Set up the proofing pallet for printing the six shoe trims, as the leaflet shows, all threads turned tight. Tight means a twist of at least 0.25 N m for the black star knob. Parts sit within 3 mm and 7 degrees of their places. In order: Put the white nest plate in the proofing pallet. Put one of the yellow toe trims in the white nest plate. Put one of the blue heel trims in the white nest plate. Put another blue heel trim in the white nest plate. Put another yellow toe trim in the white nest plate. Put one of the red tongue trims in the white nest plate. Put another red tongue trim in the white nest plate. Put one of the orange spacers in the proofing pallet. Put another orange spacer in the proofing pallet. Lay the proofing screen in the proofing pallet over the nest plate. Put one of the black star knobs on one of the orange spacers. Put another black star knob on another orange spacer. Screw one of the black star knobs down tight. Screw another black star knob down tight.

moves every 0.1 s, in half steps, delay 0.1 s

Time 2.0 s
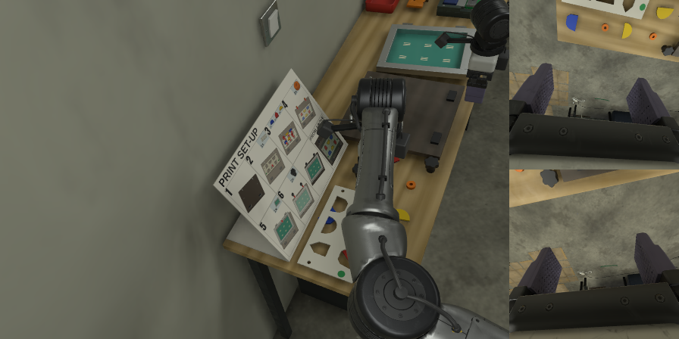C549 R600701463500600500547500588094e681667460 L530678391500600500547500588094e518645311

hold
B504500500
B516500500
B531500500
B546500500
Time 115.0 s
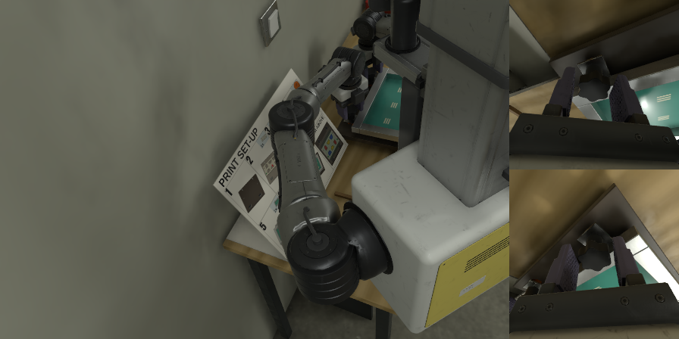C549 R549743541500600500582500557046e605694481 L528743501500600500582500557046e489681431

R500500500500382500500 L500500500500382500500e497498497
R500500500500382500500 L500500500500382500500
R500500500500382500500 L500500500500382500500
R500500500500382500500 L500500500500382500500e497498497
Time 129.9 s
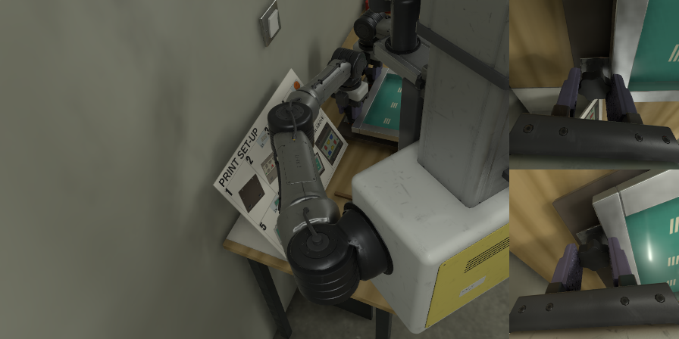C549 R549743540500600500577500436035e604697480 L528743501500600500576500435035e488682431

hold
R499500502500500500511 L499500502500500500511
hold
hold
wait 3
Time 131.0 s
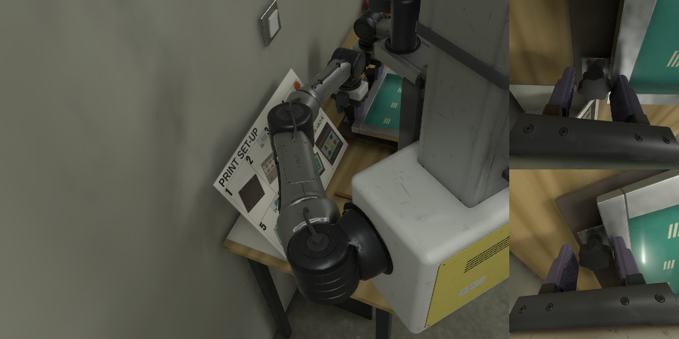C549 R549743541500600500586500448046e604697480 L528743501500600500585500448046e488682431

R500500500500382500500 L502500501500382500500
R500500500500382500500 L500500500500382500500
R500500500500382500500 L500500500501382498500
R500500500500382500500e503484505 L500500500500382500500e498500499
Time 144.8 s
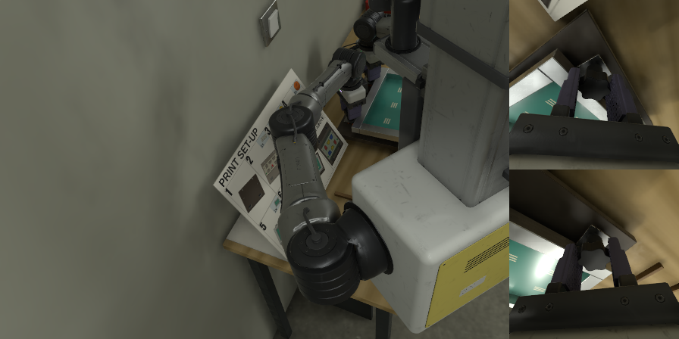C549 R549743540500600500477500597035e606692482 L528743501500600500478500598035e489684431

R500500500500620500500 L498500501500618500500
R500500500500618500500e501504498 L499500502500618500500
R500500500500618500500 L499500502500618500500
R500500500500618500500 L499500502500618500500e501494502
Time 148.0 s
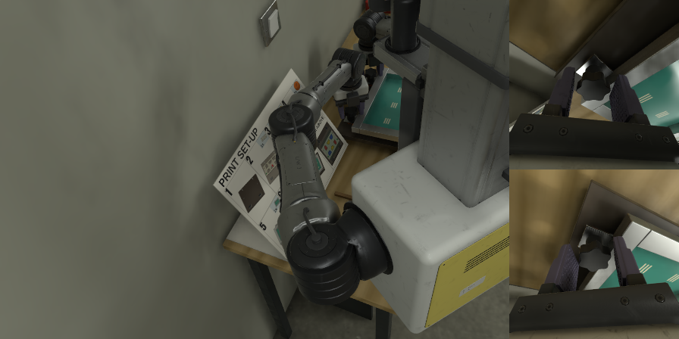C549 R549743541500600500598500521046e604696480 L528744501500600500598500521046e489684431

R500502500500382500500 L500500500500382500500
R500500500500382500500 L500500500500382500500e500500500
R500500500500382500500 L500502500500382500500
R500498500500382500500 L500500500500382500500
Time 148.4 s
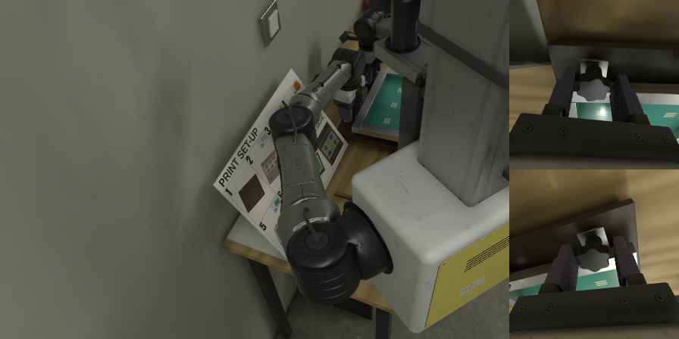C549 R549744541500600500550500586046e605694481 L528744501500600500550500586046e489685430

R500500500500382500500 L500500500500382500500e500500500
R500500500500382500500 L500500500500382500500
R500500500500382500500 L500500500500382500500
R500498500500402500500 L501500498500402500500
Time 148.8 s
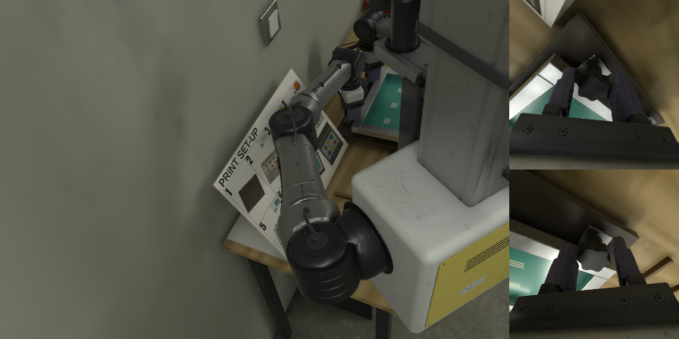C549 R549744541500600500470500595046e606692481 L528744501500600500470500595046e489685430

R500500500500446500500 L500500500500446500500
hold
hold
hold
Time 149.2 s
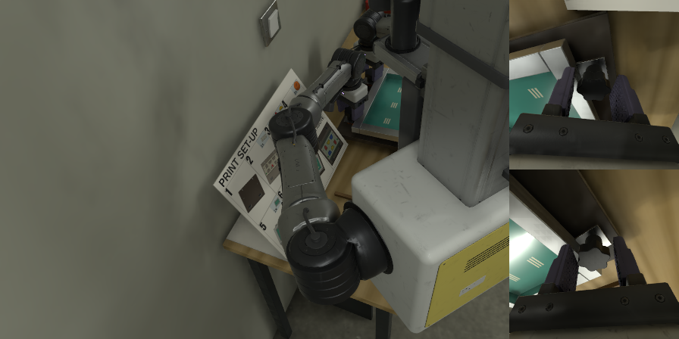C549 R549744541500600500439500580046e606692482 L528744501500600500440500580046e489686430

R500500500500500500478 L500500500500500500478
hold
hold
hold
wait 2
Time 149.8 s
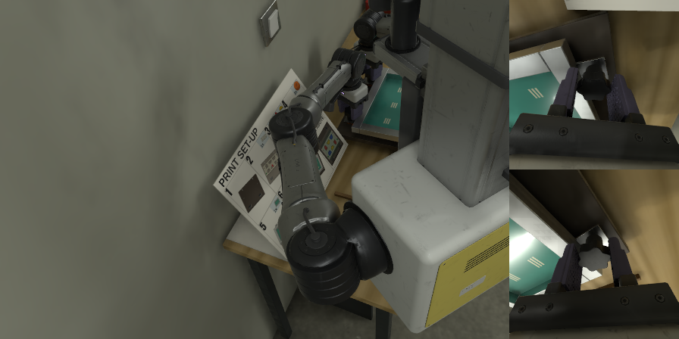C549 R549744540500600500439500579035e606692482 L528744501500600500439500580036e489686430

hold
hold
R500500500500522500500e502496501 L500500500502522501500
R500500500500568500500 L500500500502568501500e497492503
R500500500500608500500 L500500500500608500500
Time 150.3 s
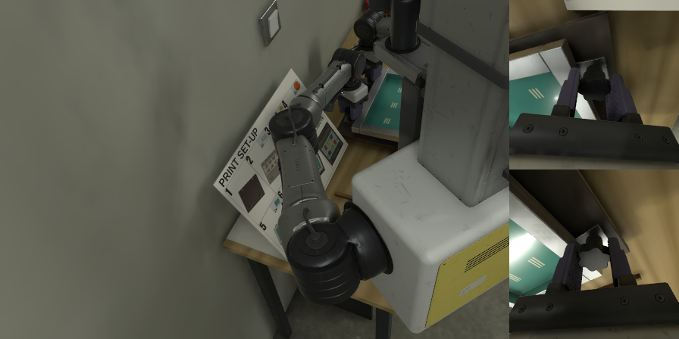C549 R549744540500600500443500582035e606691482 L528744501500600500443500582035e489686430

R499500502500624500500 L500500500500624500500
R499500502500626500500 L500500500500626500500
R499500502500624500500e499506498 L499500502500624500500e500494500
R499500502500626500500 L499500502500626500500
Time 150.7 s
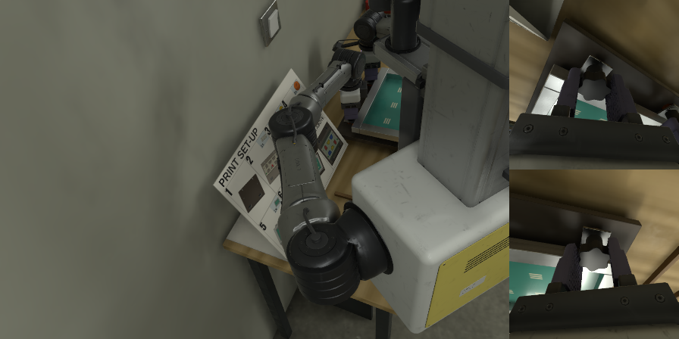C549 R549744540500600500520500598035e605693481 L528744501500600500520500598035e489685430

R499500502500626500500 L499500502500626500500
R499500502500626500500 L499500502500626500500e499498498
R499500502500626500500 L499500502500626500500
R499500502500626500500 L499500502500626500500
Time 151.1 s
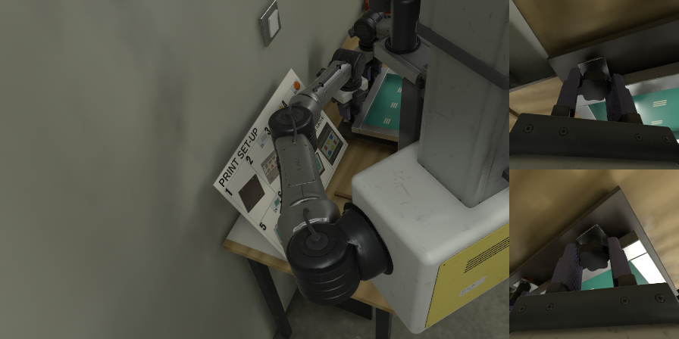C549 R549744540500600500588500547035e605695481 L528744501500600500589500546035e489684431

R499500502500626500500e497508497 L501500502500626500500e500494500
R499500502500602500500 L501500502500604500500
R499500502500558500500 L501500502500558500500
hold
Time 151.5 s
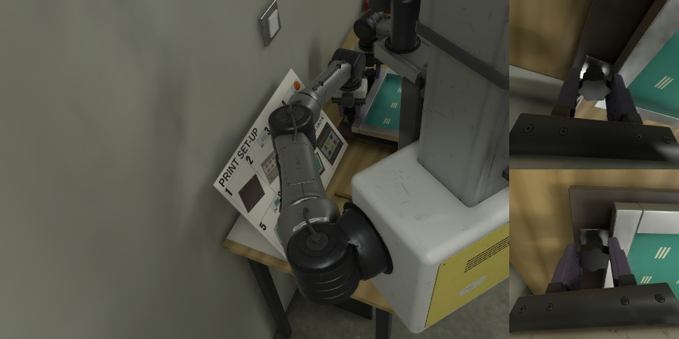C549 R549744541500600500594500467035e604697480 L528744501500600500594500467035e489683431

hold
hold
R498500499500504500517 L500500500500506500517
hold
hold
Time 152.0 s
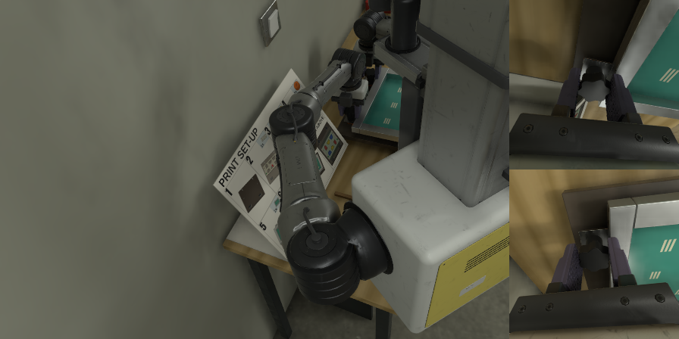C549 R549744541500600500592500460034e604697480 L528744501500600500592500460035e489684431

hold
hold
hold
hold
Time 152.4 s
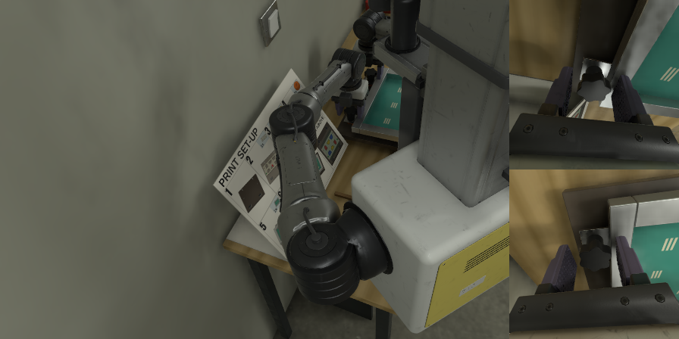C549 R549744541500600500591500459051e604697480 L528744501500600500591500458052e489684431

hold
R502492501 L500492500
R500478500 L500480500
R506452500 L502456499
R520424497 L508430494
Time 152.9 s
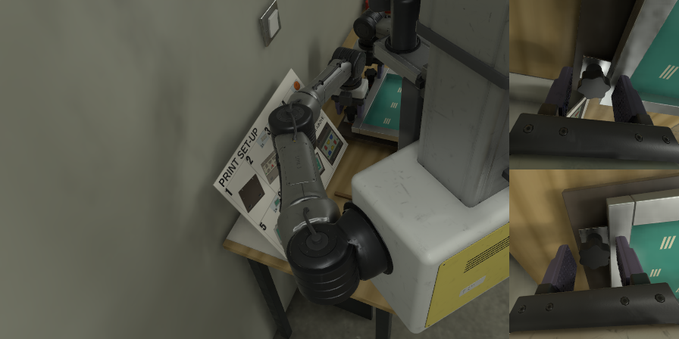C549 R549742540500600500591500459051e604697480 L528742501500600500591500458052e488683431

R541406496 L517410484e476448503
R567404491 L529402471e476440503
R581412489 L536408463
R577426487 L536420465
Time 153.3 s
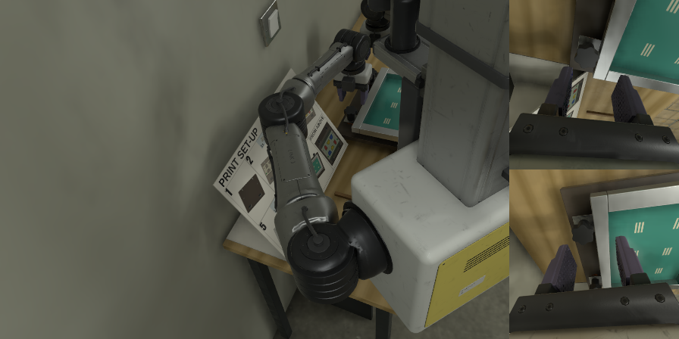C549 R557725540500600500591500459051e613691481 L531726498500600500591500458052e484673431

R559444490 L529440471
R539460495 L518458480
R524478497 L510476488
Re513486500
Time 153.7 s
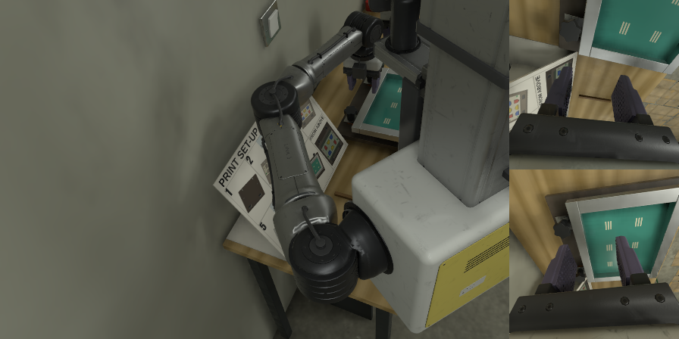C549 R569712538500600500591500459051e624687481 L537712492500600500591500458052e482666431

R502498499
hold
hold
hold
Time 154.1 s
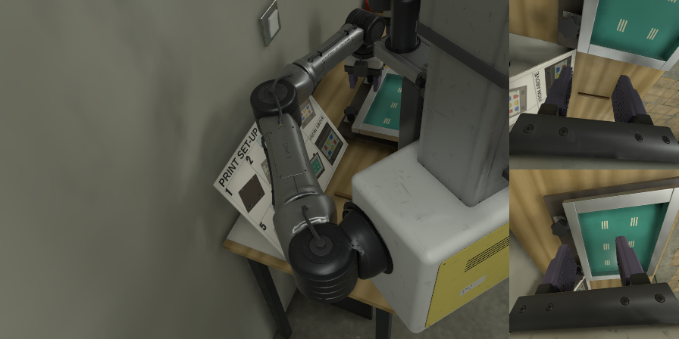C549 R571711537500600500591500459051e626685480 L538711491500600500591500458052e482666431

hold
hold
hold
hold
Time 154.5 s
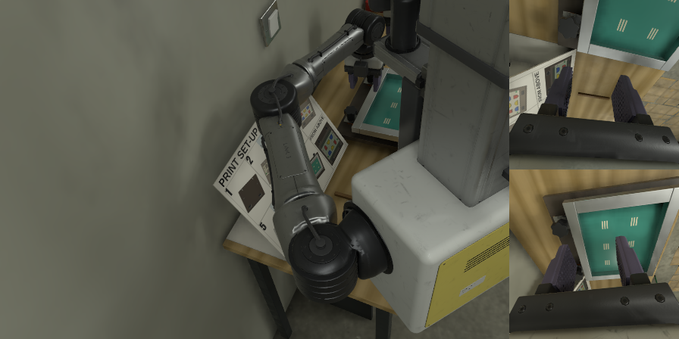C549 R571711537500600500591500458051e626685480 L538711491500600500591500458052e482666431

hold
hold
hold
hold
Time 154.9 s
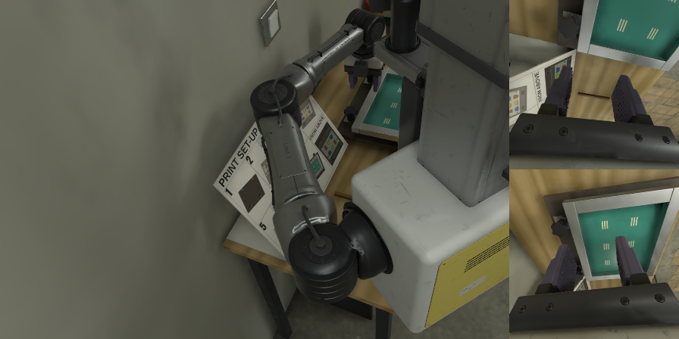C549 R571711537500600500591500458051e626685480 L538711491500600500591500458052e482666431

done
